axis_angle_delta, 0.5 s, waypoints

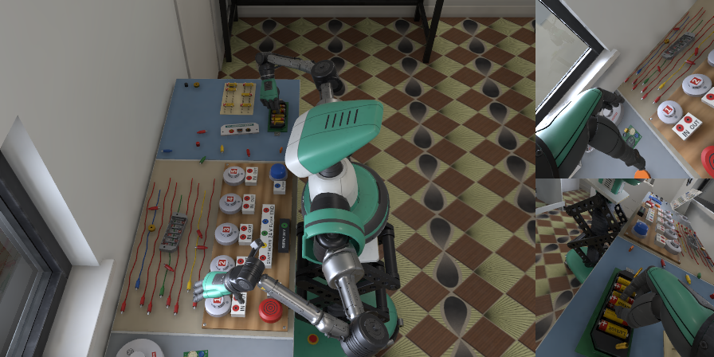R 246 -606 35, -24 6 -97, 3 100 5, 3, tips 15 35 124, 16 61 126, 7 45 63, -10 43 56, -22 42 50. L 359 376 245, 0 0 -100, -97 26 0, 96, tips 15 12 123, 21 -106 124, 4 -106 125, -13 -107 122, -28 -104 102. Base. Camera 144 1052 1563, 6 -64 -77, -100 -6 -4

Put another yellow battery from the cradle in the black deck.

right position: 0.1 0.1 1.4; rotation: -0.24 -0.97 0.07 13.6; gripper: 0.8; thumb: 0.0 -0.4 0.0; index: 0.0 0.2 0.0; middle: 0.0 -0.1 0.3; ring: 0.0 -0.2 0.4; little: 0.0 -0.1 0.3
left position: 0.0 0.0 0.0
base: 0.0 0.0 0.0
